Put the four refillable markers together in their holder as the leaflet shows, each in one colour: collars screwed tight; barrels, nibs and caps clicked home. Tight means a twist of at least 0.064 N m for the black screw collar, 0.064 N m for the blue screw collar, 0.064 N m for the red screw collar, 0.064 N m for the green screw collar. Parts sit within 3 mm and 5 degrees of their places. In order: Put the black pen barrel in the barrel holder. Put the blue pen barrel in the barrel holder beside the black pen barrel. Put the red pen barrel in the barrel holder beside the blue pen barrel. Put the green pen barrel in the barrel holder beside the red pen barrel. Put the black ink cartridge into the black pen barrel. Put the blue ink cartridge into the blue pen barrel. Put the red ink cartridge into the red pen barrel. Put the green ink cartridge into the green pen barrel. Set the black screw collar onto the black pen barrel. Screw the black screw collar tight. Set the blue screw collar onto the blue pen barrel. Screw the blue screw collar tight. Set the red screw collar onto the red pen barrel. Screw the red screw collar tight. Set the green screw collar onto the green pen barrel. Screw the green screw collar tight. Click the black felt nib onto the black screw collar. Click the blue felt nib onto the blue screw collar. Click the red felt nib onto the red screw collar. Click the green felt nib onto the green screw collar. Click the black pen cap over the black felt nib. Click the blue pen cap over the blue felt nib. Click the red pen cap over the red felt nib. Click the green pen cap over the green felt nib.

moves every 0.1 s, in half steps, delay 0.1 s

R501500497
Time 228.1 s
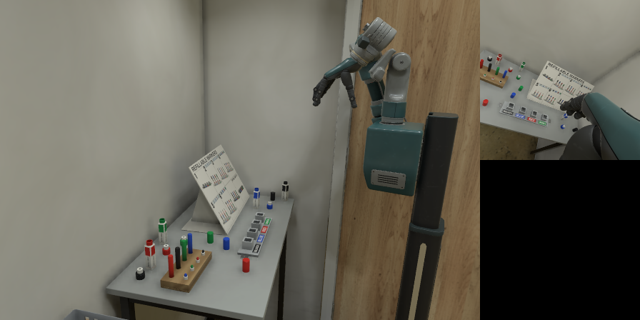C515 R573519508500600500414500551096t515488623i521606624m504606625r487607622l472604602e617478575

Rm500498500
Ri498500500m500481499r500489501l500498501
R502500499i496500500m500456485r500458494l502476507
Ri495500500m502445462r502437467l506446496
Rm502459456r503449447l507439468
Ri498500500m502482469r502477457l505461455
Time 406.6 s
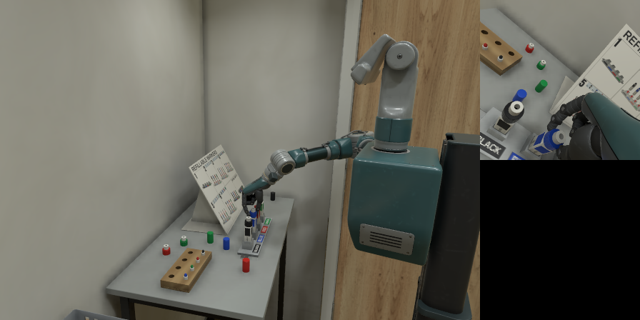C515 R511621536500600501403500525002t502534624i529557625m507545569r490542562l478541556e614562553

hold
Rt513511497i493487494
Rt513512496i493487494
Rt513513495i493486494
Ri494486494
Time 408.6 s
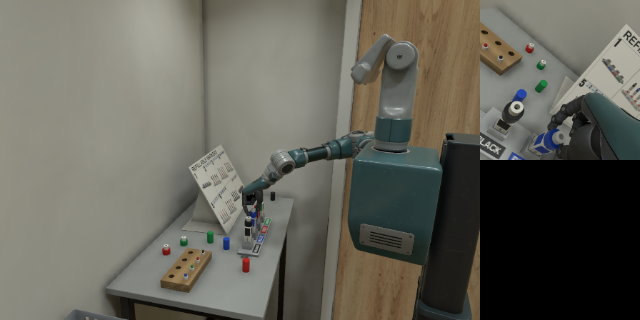C515 R511621536500600501403500525002t503534624i528558626m507545569r490542562l478541556e614562553

Rt513510497
Rt513511497i494487494
Rt512512496i493486493
Rt512513495i493486493
R501500495t512515495i495486494
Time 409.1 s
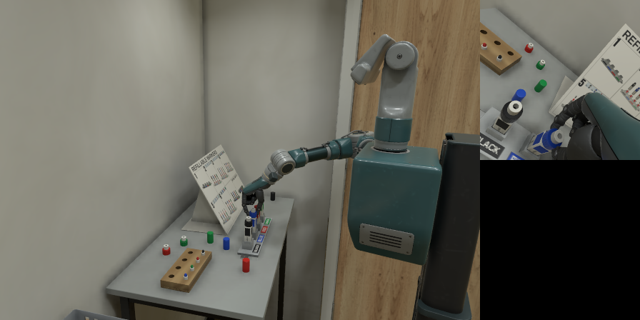C515 R511621536500600501403500525009t509529624i521560625m507545569r490542562l478541556e614562553

Ri497485494
Rt510518495i499485495
Rt503499499i498503500
Rt501496499i499506500
Ri501506500
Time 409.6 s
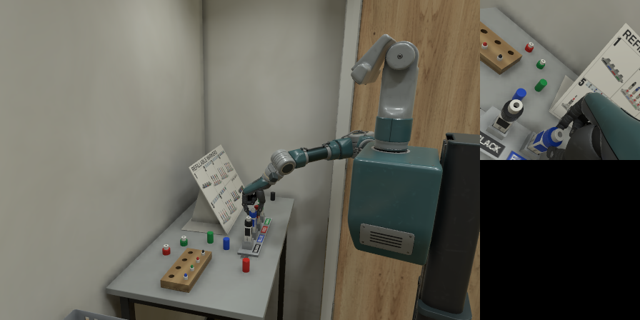C515 R512621536500600501403500525014t514525624i515563625m507545569r490542562l478541556e614562553

Rt496498500i505504500
Rt490502500i511499500
Rt485506500i513495500
Rt487508500i511493500
Rt496510500i503491499
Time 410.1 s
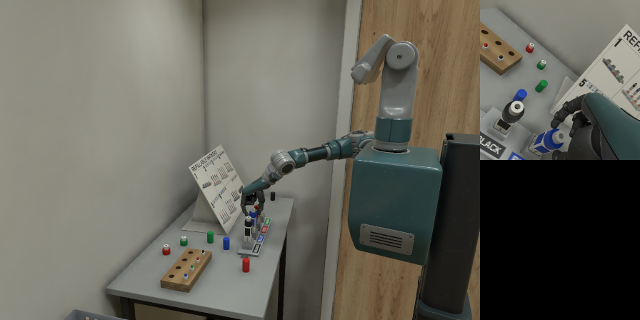C515 R511621536500600501403500525009t499529624i531561625m507545569r490542562l478541556e614562553

Rt506513499i496487497
Rt513516498i492484495
Rt514509499i493487496
hold
Rt513508498i493488495
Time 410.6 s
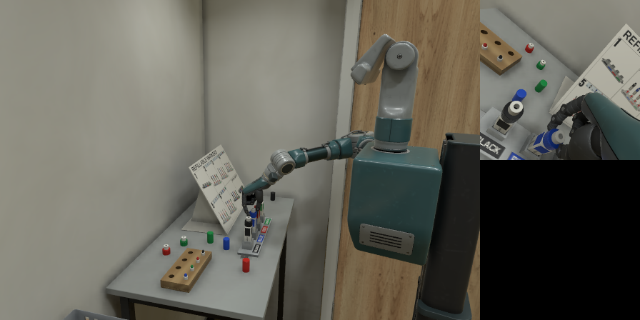C515 R511621536500600501403500525003t504534624i528558626m507545569r490542562l478541556e614562553

Rt512510497i492487494
Rt513511496
Rt513513496i494486494
Rt512515495i495486494
R501500495t511516495
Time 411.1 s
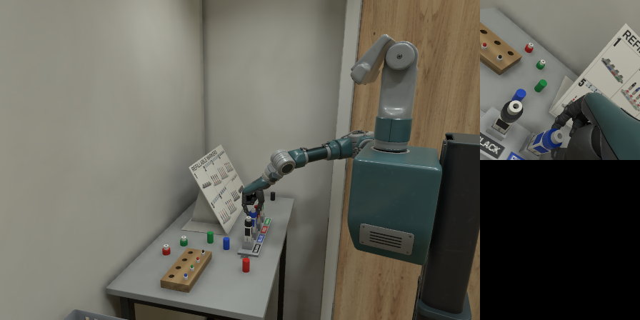C515 R511621536500600501403500525009t510528625i520560626m507545569r490542562l478541556e614562553

Rt510517494
Rt503500499i498502500
Rt502497499i499505500
Rt501496500i499507500
Rt499498500i503505500
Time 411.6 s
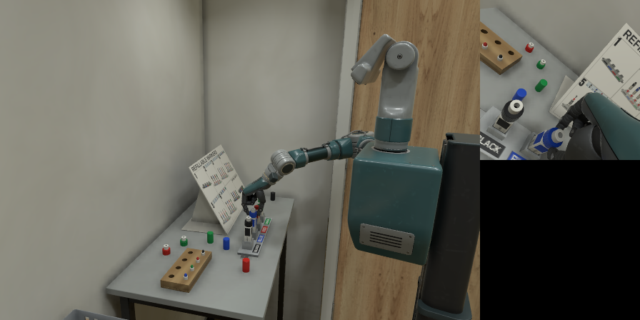C515 R511621536500600501403500525017t514524624i515566625m507545569r490542562l478541556e614562553

Rt492500500i508501500
Rt487505500i513496500
Rt486508500i513493500
Rt493509500i507492500
Rt503511499i499489498
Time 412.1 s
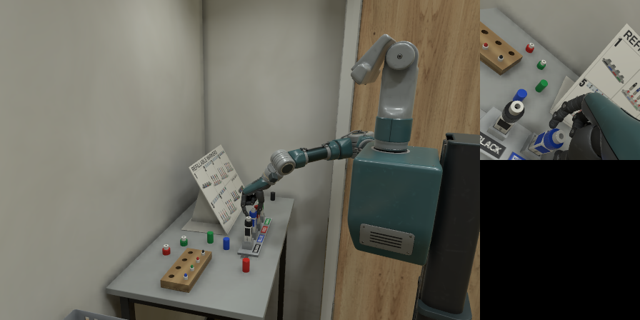C515 R511621536500600501403500525008t499530624i531561625m507545569r490542562l478541556e614562553

Rt511514498i493485496
Rt512515497i491484494
Rt513509499i492488495
hold
Rt513509498
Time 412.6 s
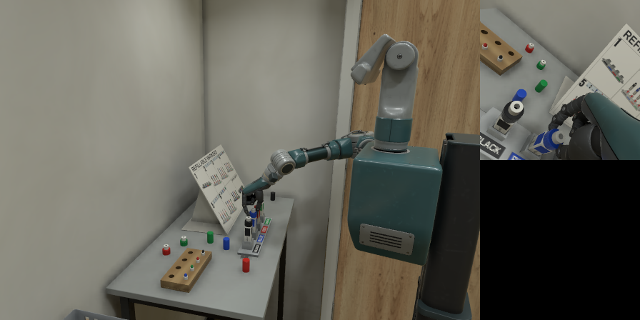C515 R511621536500600501403500525004t504533624i526559626m507545569r490542562l478541556e614562553

Rt513511496i495487494
Rt513512496i494486494
Rt513514495i494486494
Rt512515495i495486494
hold
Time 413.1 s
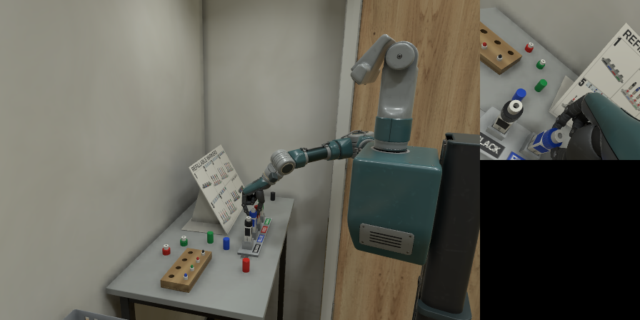C515 R512621536500600501403500525010t511528624i519561625m507545569r490542562l478541556e614562553

Rt509518495i499485495
Rt502498499i498504500
Rt502495499i499507500
Rt500496499i501506500
Rt495499500i506503500
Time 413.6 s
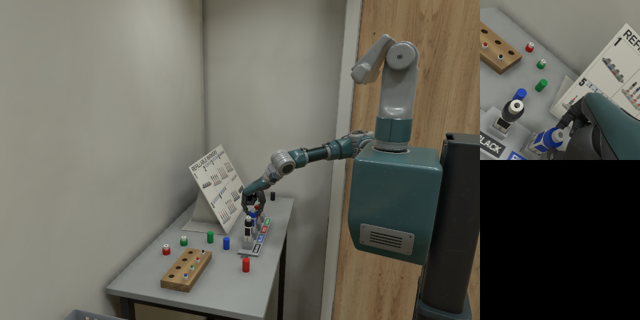C515 R511621536500600501403500524018t514523624i516567625m507545569r490542562l478541556e614562553

Rt488503500i511498500
Rt485507500i514494500
Rt489508500i510492500
Rt498510500i502490499
R501500497t508513499i494487497
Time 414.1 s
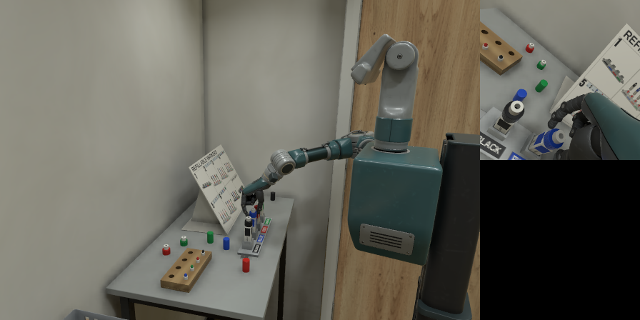C515 R511621536500600501403500525003t500533624i530558625m507545569r490542562l478541556e614562553

Rt513515498i491484495
Rt514509499i493488496
hold
Rt513509498i494488495
Rt513511497i494487494
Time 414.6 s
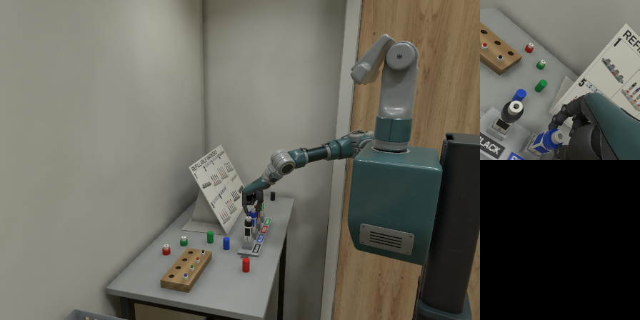C515 R511621536500600501403500525004t505532625i527559626m507545569r490542562l478541556e614562553

Rt513512496i494487494
Ri494486493
Rt513515495i495486494
Ri496485494
Rt510517494i498485495
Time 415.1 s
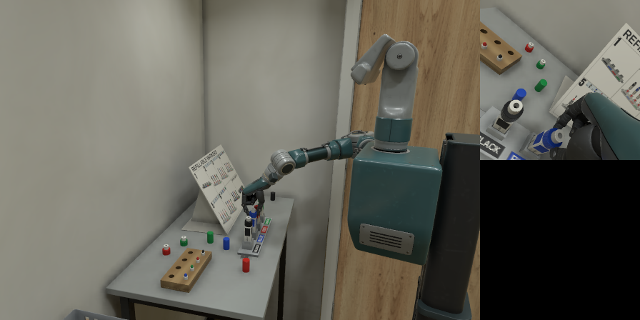C515 R512622536500600501403500525010t512528625i518561625m507545569r490542562l478541556e614562553

Rt503499499i497503500
Rt501497499i499506500
Rt500496500i500506500
Rt497498500i504504500
Rt491501500i510500500
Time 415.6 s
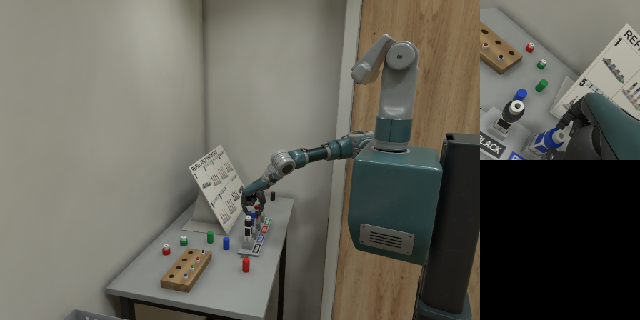C515 R511622536500600501403500524018t512523624i518567625m507545569r490542562l478541556e614562553

Rt486505500i513495500
Rt487508500i512493500
Rt495509500i506492500
Rt505512499i498489498
Rt512515498i492484495
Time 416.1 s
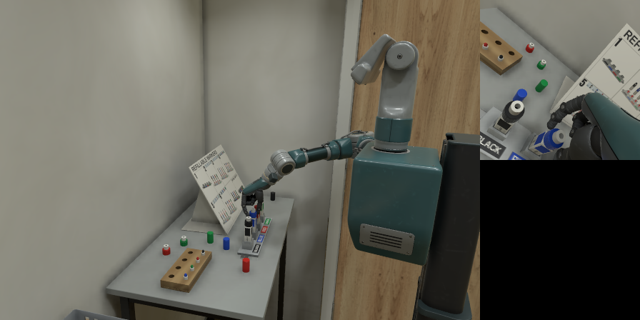C515 R511622536500600501403500525002t501534624i530557625m507545569r490542562l478541556e614562553

Rt514510499
Ri493488495
Rt513509498i493488495
Rt512510497i492487494
Rt512511496
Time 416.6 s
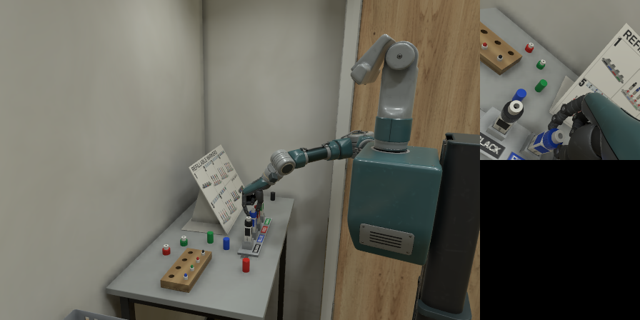C515 R511622536500600501403500525005t506532624i527559626m507545569r490542562l478541556e614562553

Rt512513496i493486494
Rt512515495
Rt512516495i495486494
Rt511517494
Rt504500499i496502500
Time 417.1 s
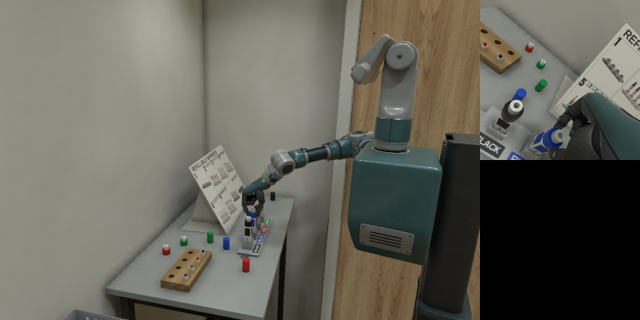C515 R512622536500600501403500525011t513527625i516561625m507545569r490542562l478541556e614562553

Rt502498499i499504500
Rt501496499i500506500
Rt499497500i502505500
Rt493500500i507502500
Rt487504500i512497500
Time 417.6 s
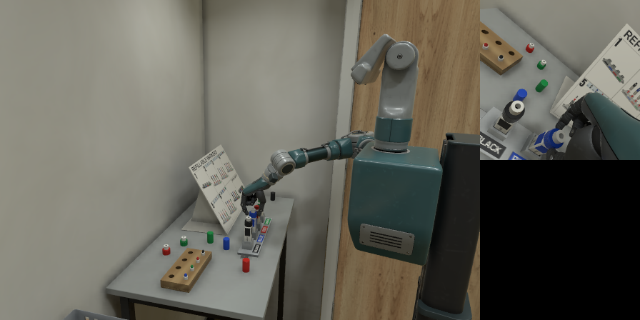C515 R511622536500600501403500524018t512523624i518567625m507545569r490542562l478541556e614562553

Rt486508500i514493500
Rt491508500i508492500
Rt501511500i500490499
Rt509514499i493486496
Rt513515497i492484494
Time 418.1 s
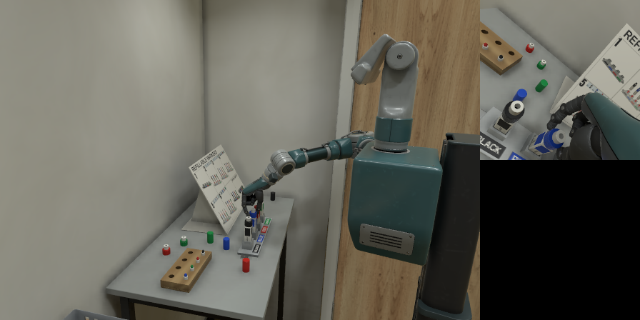C515 R511622536500600501403500525002t501534624i529558625m507545569r490542562l478541556e614562553

Rt513509499i493487496
Rt513508498i493488495
Rt513508498
Rt513510497i493487494
Rt513512496
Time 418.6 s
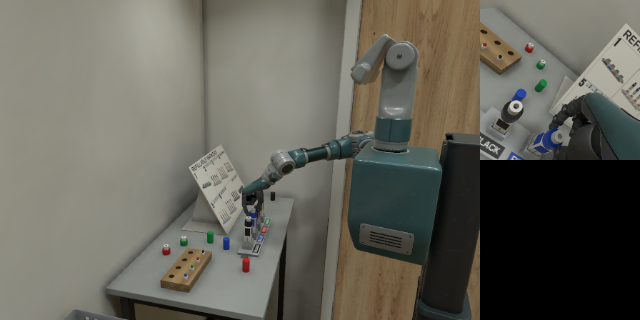C515 R511622536500600501403500525006t506531624i524560626m507545569r490542562l478541556e614562553

Ri494486494
R501500495t512515495i495486494
Rt511516495
hold
Rt503499499i498503500
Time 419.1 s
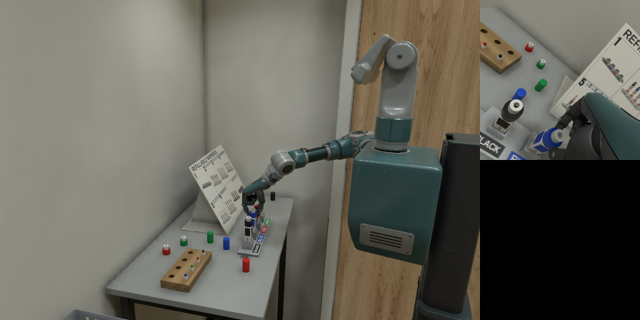C515 R512622536500600501403500525011t513528624i516561625m507545569r490542562l478541556e614562553

Rt502496499i499506500
Rt501496499i500506500
Rt496498500i504504500
Rt489502500i510499500
Rt486506500i514495500
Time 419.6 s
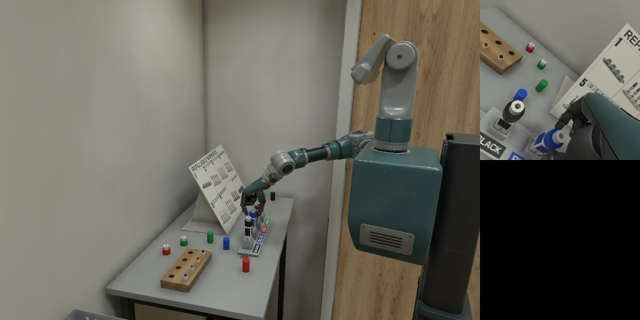C515 R511622536500600501403500524017t509524624i520567625m507545569r490542562l478541556e614562553

Rt488508500i512493500
Rt497509500i504491499
Rt506513499i495487497
Rt512516498i491484495
Rt514510499i493487496
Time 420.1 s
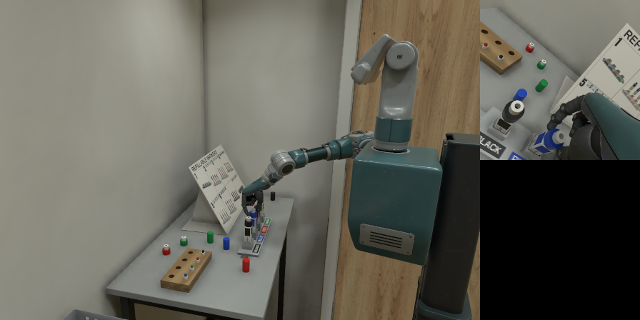C515 R511622536500600501403500525002t502535624i528557625m507545569r490542562l478541556e614562553

Ri494488496
Rt513510498i493488495
Rt513511497i493487494
Rt512512496i493486494
Rt512513495
